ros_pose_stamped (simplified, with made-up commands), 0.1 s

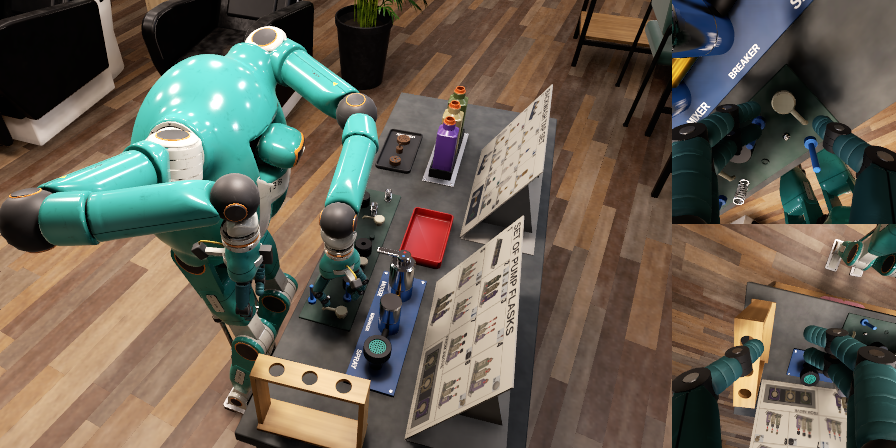R 269 -434 1092, 0 0 -100, -26 97 0, 36, tips 0 -27 145, 12 26 147, -12 26 147. L 364 -209 880, 2 3 -100, -73 -68 -3, 47, tips 0 35 146, 12 -29 147, -12 -29 146. Base. Camera 605 -985 1866, -23 69 -69, 95 31 0
right_pose: {position: {x: 0.2693, y: -0.4338, z: 1.0920}, orientation: {x: 0.132, y: -0.991, z: 0.002, w: 0.002}}
right_gripper: {position: 0.0362}
right_thumb: {thumb_x: 0.0000, thumb_y: -0.0275, thumb_z: 0.1455}
right_index: {index_x: 0.0115, index_y: 0.0257, index_z: 0.1465}
right_middle: {middle_x: -0.0115, middle_y: 0.0259, middle_z: 0.1467}
left_pose: {position: {x: 0.3637, y: -0.2086, z: 0.8802}, orientation: {x: -0.917, y: 0.398, z: -0.004, w: 0.016}}
left_gripper: {position: 0.0468}
left_thumb: {thumb_x: 0.0000, thumb_y: 0.0352, thumb_z: 0.1456}
left_index: {index_x: 0.0115, index_y: -0.0288, index_z: 0.1465}
left_middle: {middle_x: -0.0115, middle_y: -0.0285, middle_z: 0.1462}
base: {forward: 0.0000, left: 0.0000, turn_left: 0.000}

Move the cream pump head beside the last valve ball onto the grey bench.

right_pose: {position: {x: 0.2693, y: -0.4340, z: 1.0920}, orientation: {x: 0.132, y: -0.991, z: 0.002, w: 0.002}}
right_gripper: {position: 0.0359}
right_thumb: {thumb_x: 0.0000, thumb_y: -0.0273, thumb_z: 0.1455}
right_index: {index_x: 0.0115, index_y: 0.0258, index_z: 0.1465}
right_middle: {middle_x: -0.0115, middle_y: 0.0261, middle_z: 0.1466}
left_pose: {position: {x: 0.3634, y: -0.2094, z: 0.8805}, orientation: {x: -0.917, y: 0.399, z: -0.004, w: 0.016}}
left_gripper: {position: 0.0406}
left_thumb: {thumb_x: 0.0000, thumb_y: 0.0300, thumb_z: 0.1455}
left_index: {index_x: 0.0115, index_y: -0.0279, index_z: 0.1461}
left_middle: {middle_x: -0.0115, middle_y: -0.0272, middle_z: 0.1462}
base: {forward: 0.0000, left: -0.0001, turn_left: 0.000}
